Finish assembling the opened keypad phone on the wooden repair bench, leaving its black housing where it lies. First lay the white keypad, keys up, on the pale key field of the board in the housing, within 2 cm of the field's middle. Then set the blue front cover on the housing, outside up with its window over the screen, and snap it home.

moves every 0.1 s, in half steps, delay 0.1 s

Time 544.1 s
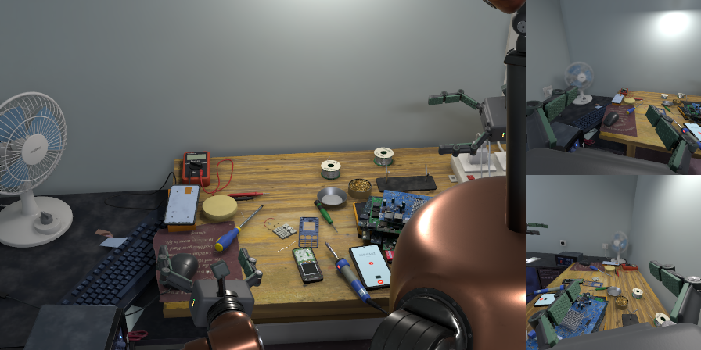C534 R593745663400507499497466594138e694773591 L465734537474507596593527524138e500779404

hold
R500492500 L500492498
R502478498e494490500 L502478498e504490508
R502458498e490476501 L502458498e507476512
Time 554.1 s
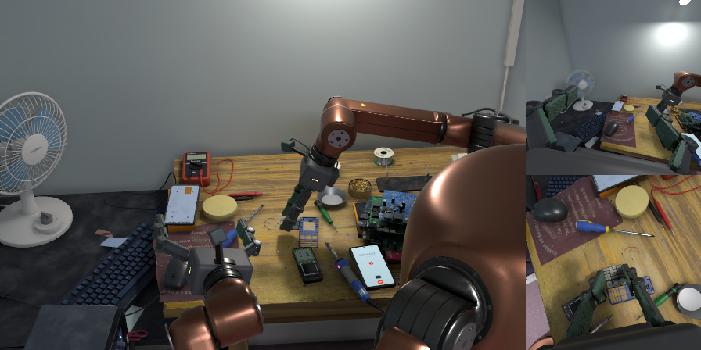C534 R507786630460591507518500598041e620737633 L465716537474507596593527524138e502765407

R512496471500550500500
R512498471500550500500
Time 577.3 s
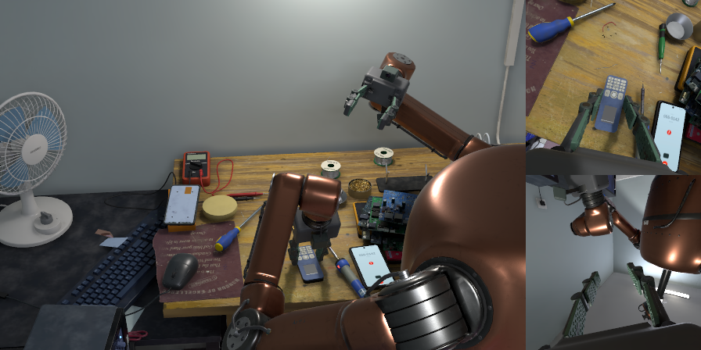C534 R547710618464488408589525462062e628754624 L516795607492591540598500520046e490757502

hold
hold
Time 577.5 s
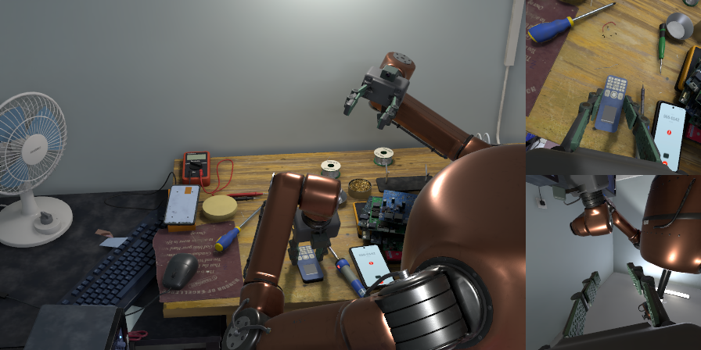C534 R547710618464488407589525462063e628754624 L516795607492591540598500520046e490757502

L500500498498500500510
L500500498498500498509
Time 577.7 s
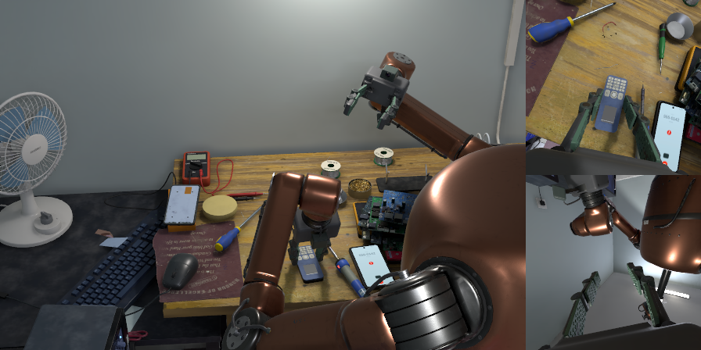C534 R547710618464488407589525462063e628754624 L516795606492591540598500520046e490757502

hold
hold
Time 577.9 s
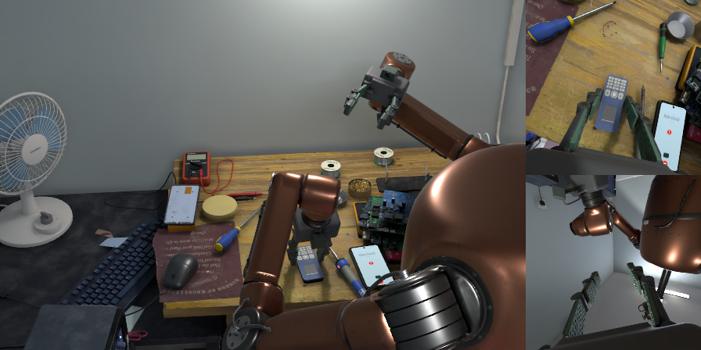C534 R547710618464488407589525462063e628754624 L516795606492592539598500520055e490757502

L500496500
L500488500
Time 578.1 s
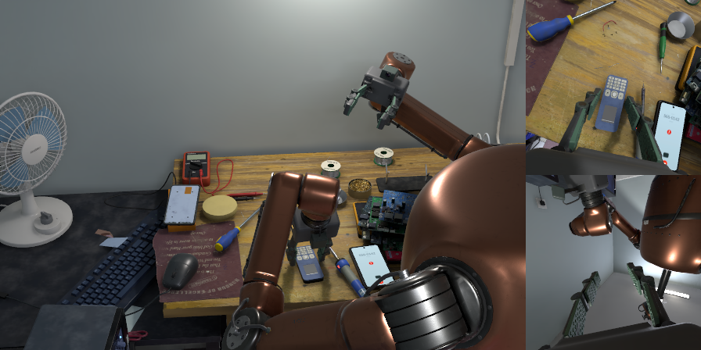C534 R547710618464488407589525462063e628754624 L516795606492592539598500520055e490757502

L500472498
L502446496
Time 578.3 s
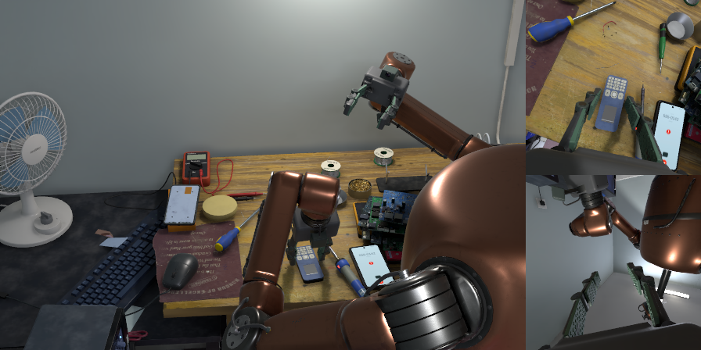C534 R547710618464488407589525462063e628754624 L516794606492592539598500520055e490757502

L503420490e473458518
L507400476e461442516
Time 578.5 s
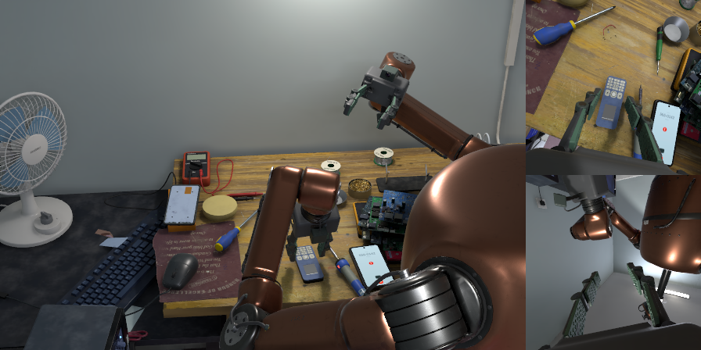C534 R547710618464488407589525462063e628754624 L517788606493592539598499520055e489754504

L508390461e449426511
L511394447e444424503
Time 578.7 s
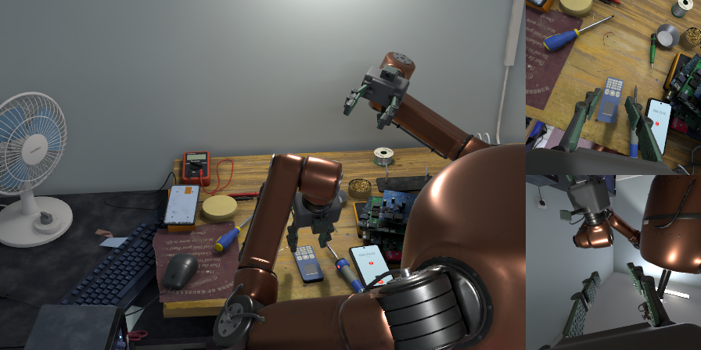C534 R547710618464488408589525462063e628754624 L517780603492592539598500520055e485749504

L513404443e452434497
L511428449e464450496
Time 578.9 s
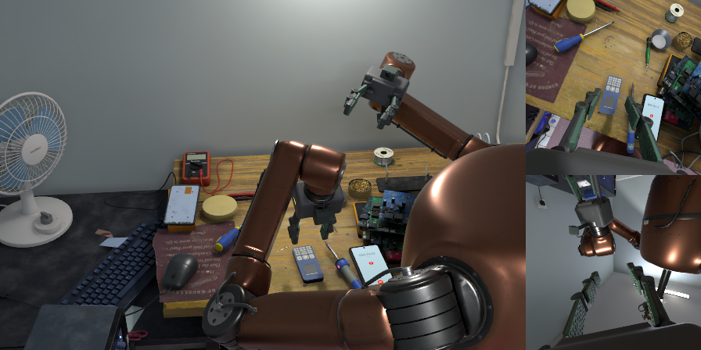C534 R547710618464488407589525462063e628754624 L518772599492592539598500520055e480743504

L508450461498500500500e474462496
L505472476e484474499
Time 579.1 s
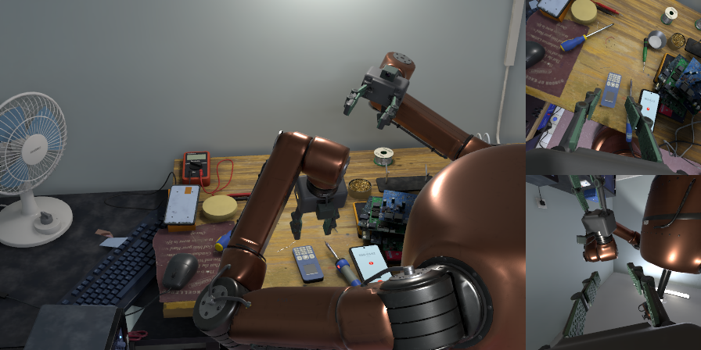C534 R547710618464488407589525462063e628754624 L519767596492592539598500520055e478740504

hold
hold
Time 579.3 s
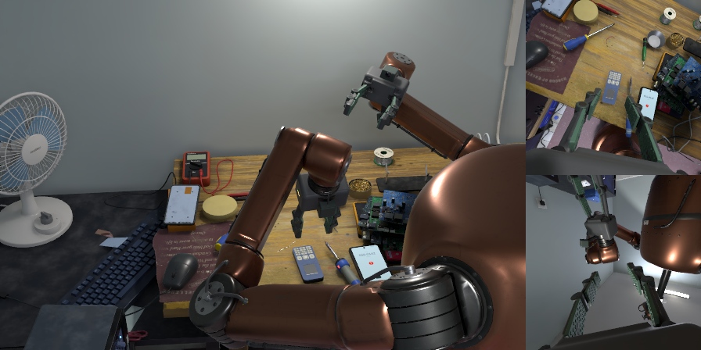C534 R547710618464488407589525462063e628754624 L519765594492592539598500520055e477738504

hold
hold
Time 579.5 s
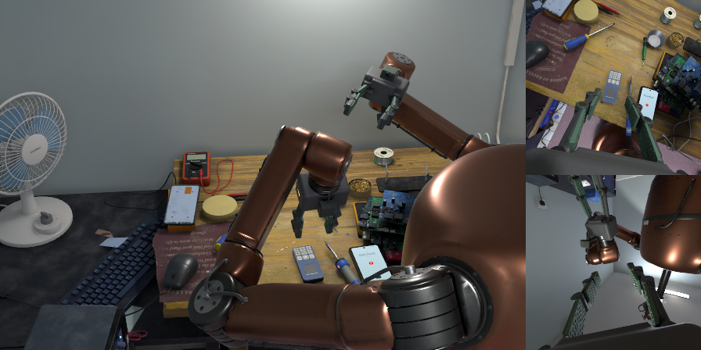C534 R547710618464488407589525462063e628754624 L519765594492592539598500520055e477738504

hold
hold
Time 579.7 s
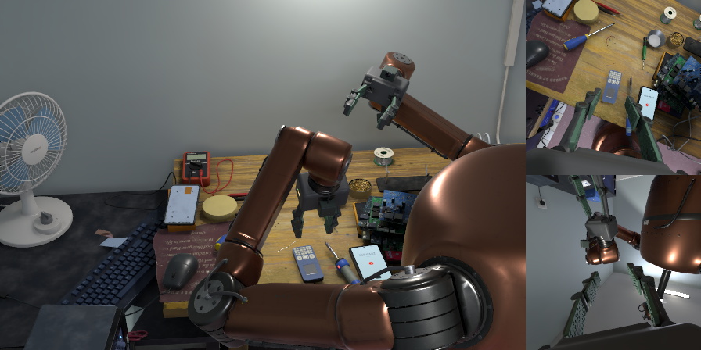C534 R547710618464488407589525462063e628754624 L519765594492592539598500520055e477738504

hold
hold
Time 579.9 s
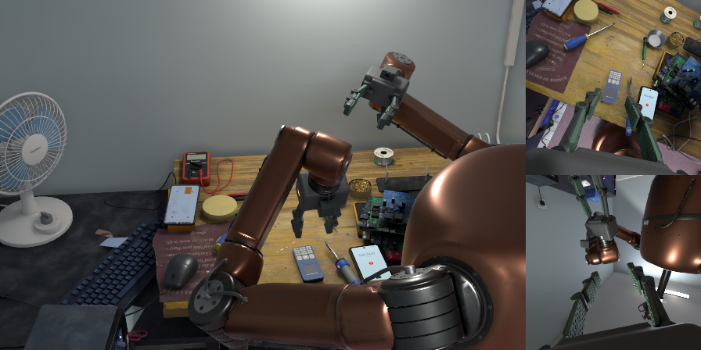C534 R547710618464488407589525462063e628754624 L519765594492592539598500520055e477738504

hold
hold
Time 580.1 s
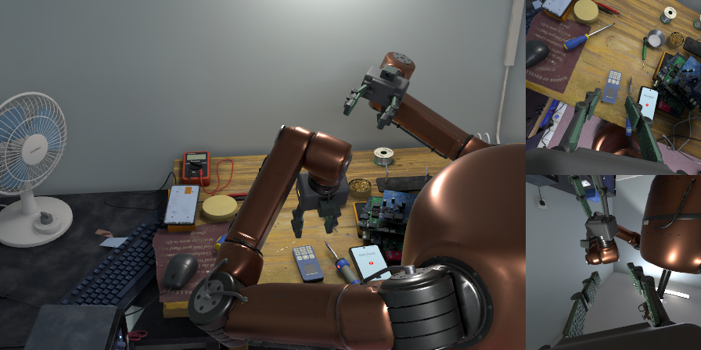C534 R547710618464488407589525462063e628754624 L519765594492592539598500520055e477738504

done
